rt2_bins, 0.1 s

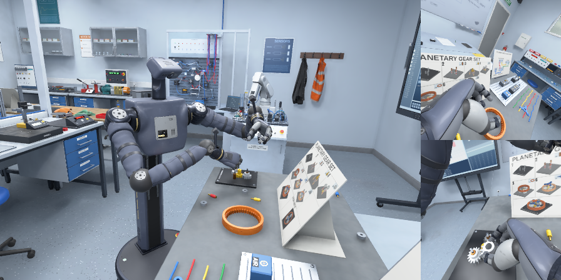R 374 244 102, -44 61 -66, 81 59 1, 11, tips 15 30 124, 15 67 125, 6 45 63, -10 43 56, -22 42 51. L 560 168 282, 20 -86 -47, -97 -22 0, 21, tips 15 -22 124, 15 -72 125, 7 -44 74, -9 -40 66, -22 -39 59. Base. Camera 1205 -602 562, -74 61 -28, 63 78 3

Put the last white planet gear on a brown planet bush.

0 129 128 127 128 128 128 255 128 128 128 128 128 128 128 128 128 128 128 128 128 128 128 128 128 128 128 128 128 198 128 128 128 128 128 128 128 128 128 128 128 128 128 128 128 128 128 128
